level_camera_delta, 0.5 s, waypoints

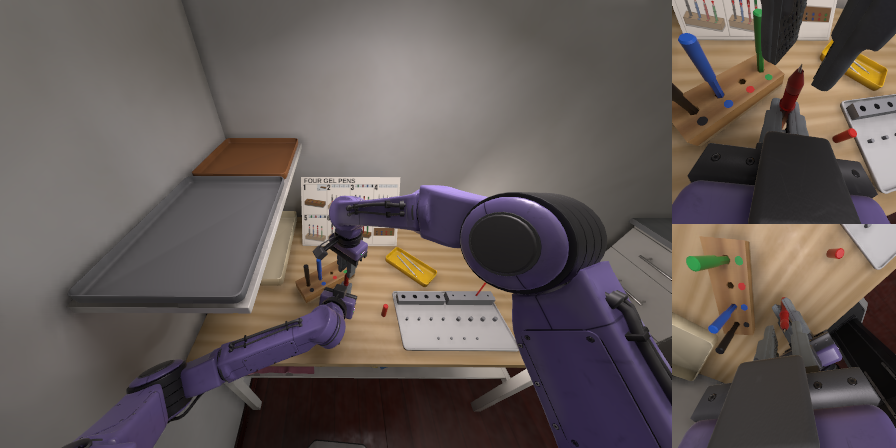R 32 526 409, 0 100 0, 74 0 -67, 22. L 32 619 409, 28 50 82, 95 0 -32, 11. Base. Camera 1491, 0 65 76, 100 0 0

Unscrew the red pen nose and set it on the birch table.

R501524499500500500500 L500500500500500500489 B500500500
